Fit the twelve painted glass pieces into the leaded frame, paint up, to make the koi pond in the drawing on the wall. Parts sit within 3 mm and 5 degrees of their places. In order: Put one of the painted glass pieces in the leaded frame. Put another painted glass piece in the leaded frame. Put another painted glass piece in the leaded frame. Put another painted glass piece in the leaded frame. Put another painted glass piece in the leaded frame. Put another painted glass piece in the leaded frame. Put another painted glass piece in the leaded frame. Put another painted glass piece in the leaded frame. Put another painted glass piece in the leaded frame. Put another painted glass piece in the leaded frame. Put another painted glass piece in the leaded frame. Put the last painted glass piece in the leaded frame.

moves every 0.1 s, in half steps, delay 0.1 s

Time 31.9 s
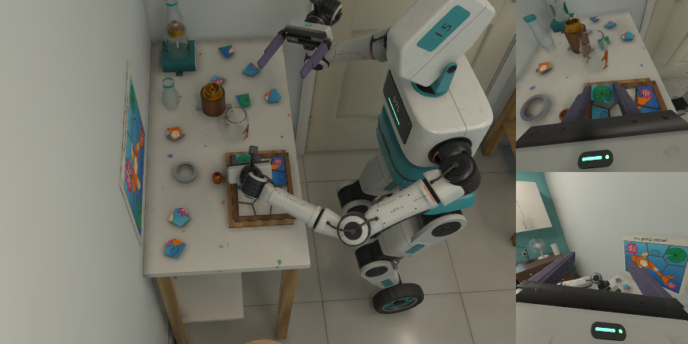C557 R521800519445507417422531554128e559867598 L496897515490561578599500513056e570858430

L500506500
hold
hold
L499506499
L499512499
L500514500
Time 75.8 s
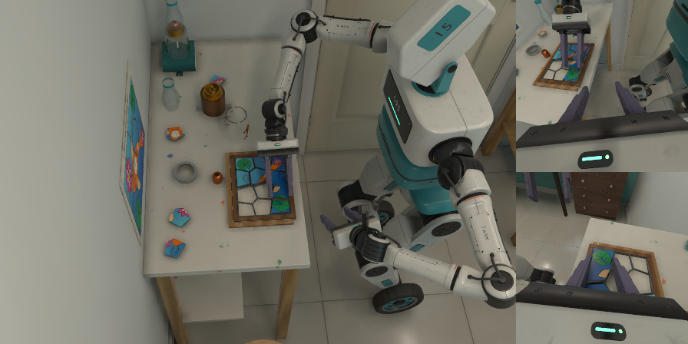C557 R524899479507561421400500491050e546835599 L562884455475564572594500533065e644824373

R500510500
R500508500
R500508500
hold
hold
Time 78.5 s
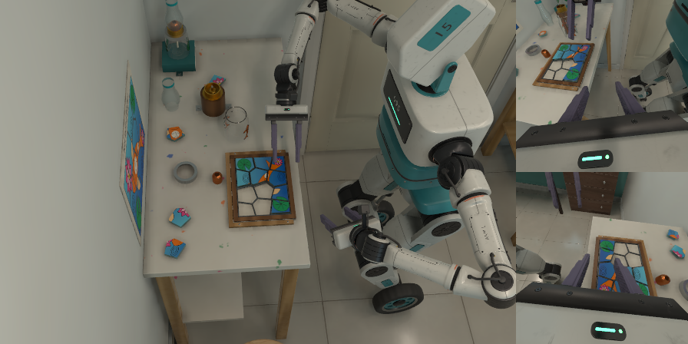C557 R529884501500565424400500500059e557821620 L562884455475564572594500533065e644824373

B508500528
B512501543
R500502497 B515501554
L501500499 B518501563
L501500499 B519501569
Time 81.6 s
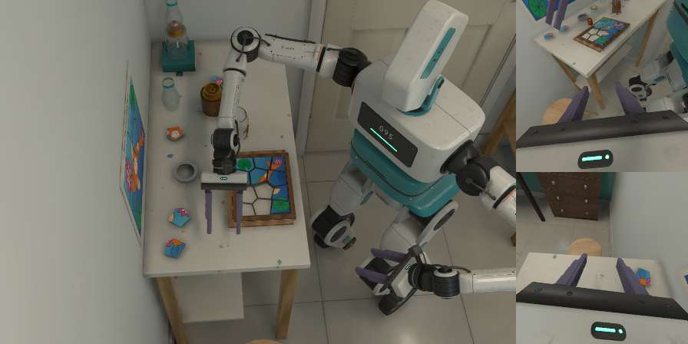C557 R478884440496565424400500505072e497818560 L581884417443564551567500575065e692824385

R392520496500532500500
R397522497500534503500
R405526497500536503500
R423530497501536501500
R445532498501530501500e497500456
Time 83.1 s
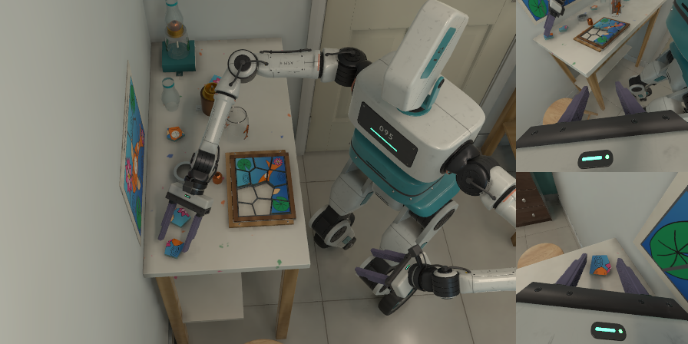C557 R442902439464566434412500548072e495822544 L581884417443564551567500575065e692823385

R500516500
R500506500
hold
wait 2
R500500500500500500460
R500500500500500500460
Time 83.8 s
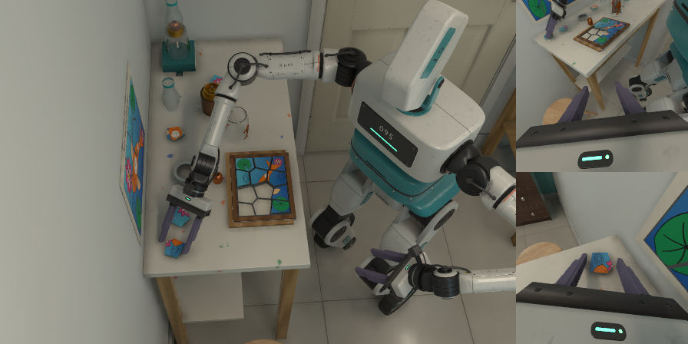C557 R443905439464566434412500548072e495824543 L581884417443564551567500575065e692823385

R500500500500500500460
R500500500500500500460
R500500500500500500490
R500500500500500500490
R501492501500500500490
R503474503
R519456509499496501500e500486535
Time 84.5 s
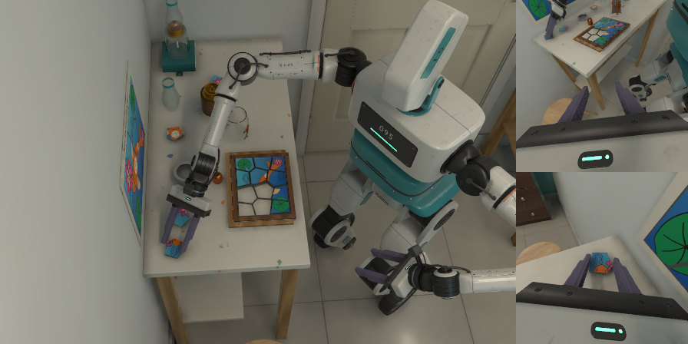C557 R443904439464566434412500548054e495824543 L581884417443564551567500575065e692823385

R546446524500488500500e504482561
R571452538500484500500e507478575
R587462545500484500500e513478580
R595476547500486500500e517490581
R597484548501486499500e522498580
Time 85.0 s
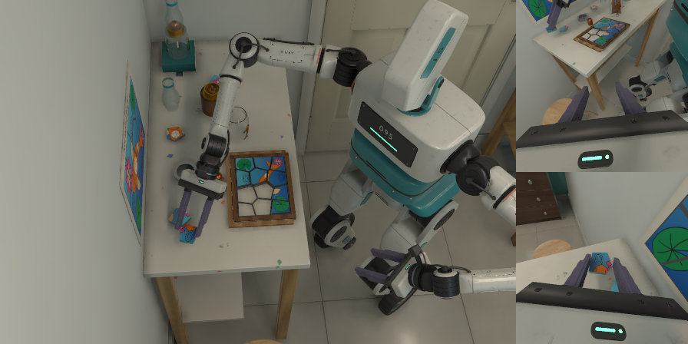C557 R456892447470565431408499540054e497819559 L581884417443564551567500575065e692824385

R597488548500486497500e524502574
R598496550500486497500e527506568
R598498550500488500500e530508568
R598502550500488500500e532510562
R598506550500486497500e535510559
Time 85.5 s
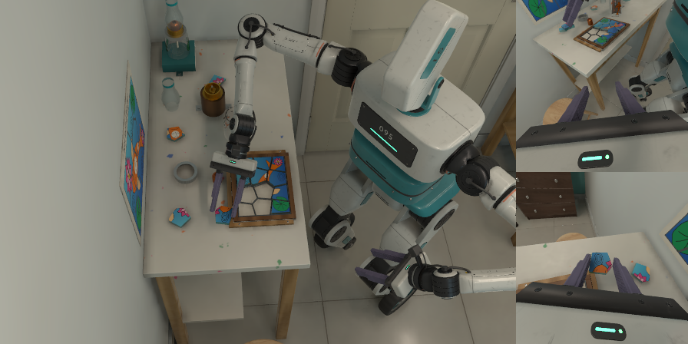C557 R482889460478565428404499529054e504820579 L581884417443564551567500575065e692824385

R598512550500484497500e536512555
R590520544501484499500
R574530535501484499500
R549536523500486500500
R522536509
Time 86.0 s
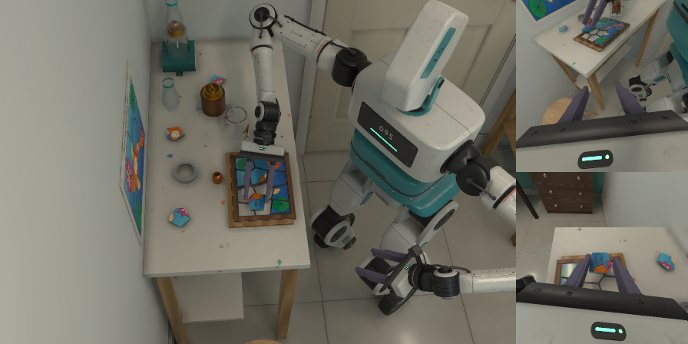C557 R505892471487566426401500517054e513824593 L581884417443564551567500575065e692824385

R506526503
R500512500501500499500
hold
R500500500
hold
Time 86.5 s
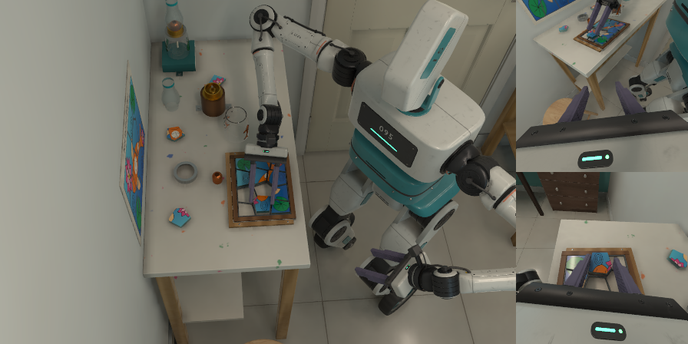C557 R509899473491566425401500512054e513825593 L581884417443564551567500575065e692824385

R500504500
R500510500
R500512500
R500508500
R500506500
R500504500
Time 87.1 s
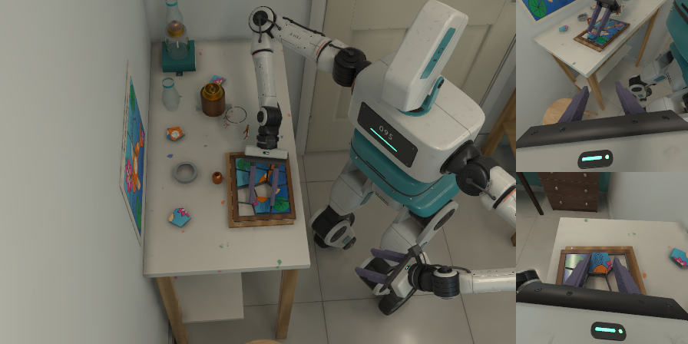C557 R509901473491566425401500512054e513825592 L581884417443564551567500575065e692824385

R500502500
hold
hold
R500500500500500500510
R500500500500500500509
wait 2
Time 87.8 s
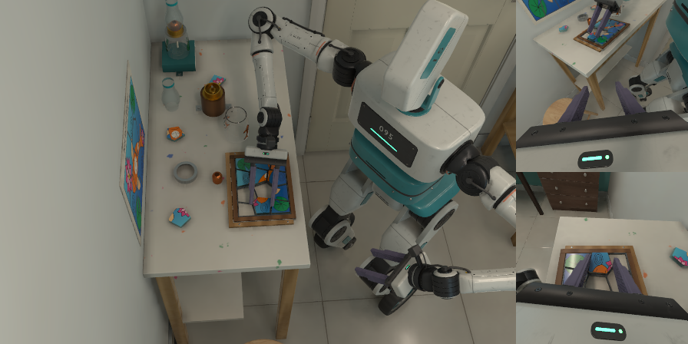C557 R509901473491566425401500513061e513826592 L581884417443564551567500575065e692824385

hold
hold
R500490500
R496472499500498500500
R476462497500496500500
R449462491501494499500
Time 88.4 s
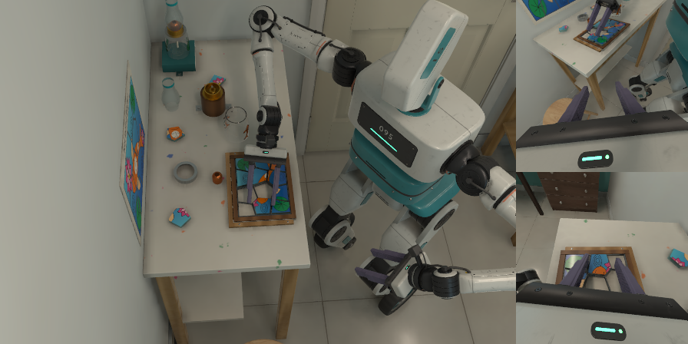C557 R509899473491566425401500512063e513825593 L581884417443564551567500575065e692824385

R427466485503492500523
R413472482503490500500
R403480481503492500500
R396486480501492501500
R396494480501492501500
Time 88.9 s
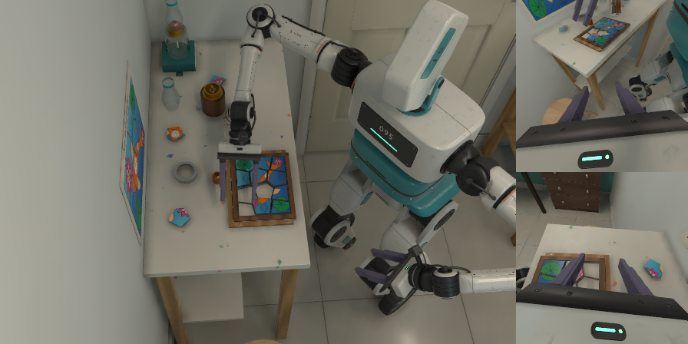C557 R488890470496567426400500505086e510820588 L581884417443564551567500575065e692824385

R396498480501494499500
R396500480501494499500
R393506480501492501500
R399514483503492503500
R416524485503494503500
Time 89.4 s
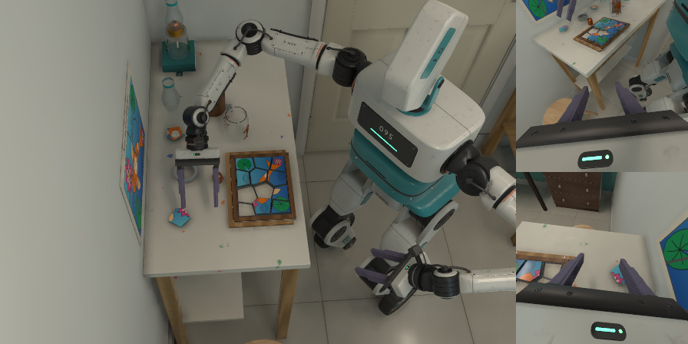C557 R460890464503569427400501497086e501823572 L581884417443564551566500575065e692823385

R437532488501494501500
R466536496
R489530500
R499516501500502503500
hold
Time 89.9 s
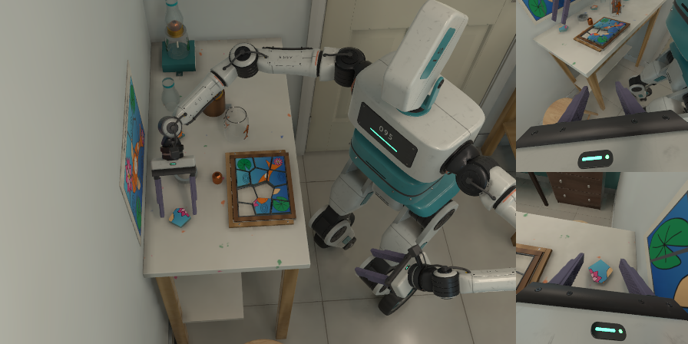C557 R446897462507569428400501492086e497830557 L581884417443564551567500575065e692824385

R497500500
hold
hold
R501516501
R500532503
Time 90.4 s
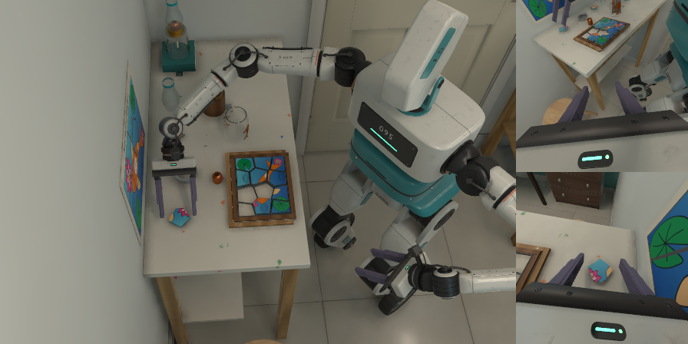C557 R446898462506569428400500492086e497830557 L581884417443564551567500575065e692824385

R499534501
R500524500
R500514500
R500506500
hold
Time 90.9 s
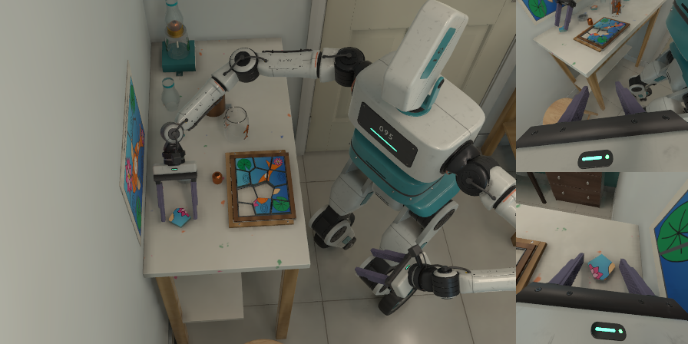C557 R446905462506569428400500492086e497834556 L581884417443564551567500575065e692824385

hold
R500500500500502500460
R500500500500500500460
R500500500500500500460
R500500500500500500460
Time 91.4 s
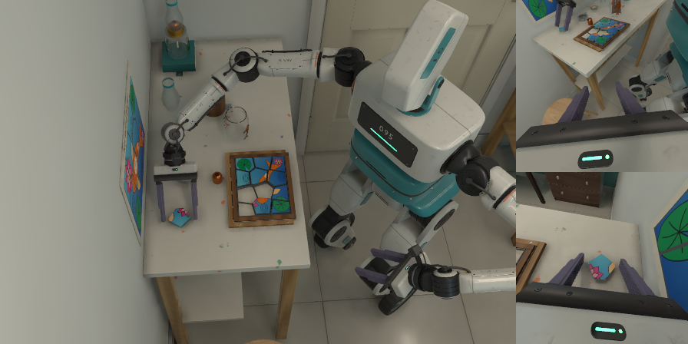C557 R446905462505569428400500493083e497834556 L581884417443564551567500575065e692824385

R500500500500500500490
R500500500500500500490
R500498500500500500490
R500482500
R500458500500502500500
R503430503500508500500
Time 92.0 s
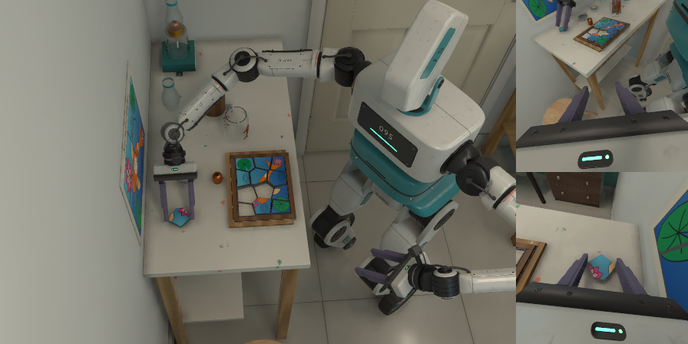C557 R446905462505569428400500493068e497833556 L581884417443564551567500575065e692824385

R509414505500514500500e505442545
R514412508500524500500
R520420511501532499500
R523436510501534499500
R522450509500536500500
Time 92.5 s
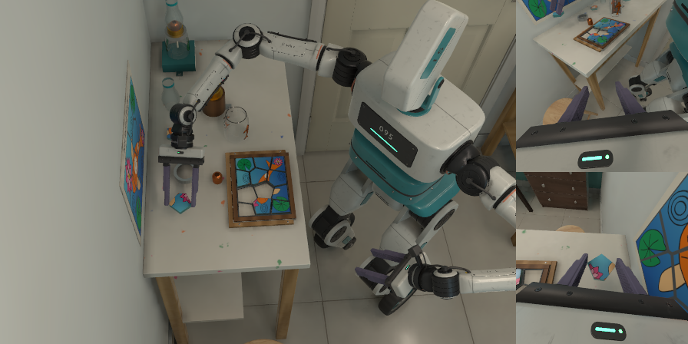C557 R449883464492570429401500511068e500819569 L581884417443564551567500575065e692824385

R522460509499536499500
R523466510499536499500e517474529
R525470512500538497500e512484519
R523472513501538499500
R523474513500538500500
